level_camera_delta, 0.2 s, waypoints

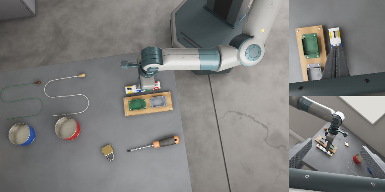R -138 844 674, 16 40 -90, -85 -41 -33, 128. L -126 1169 384, -26 96 -3, -13 0 99, 1. Camera 1214, -9 96 28, 100 9 0

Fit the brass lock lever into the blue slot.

R500500499500500500500 L500507500500500500499
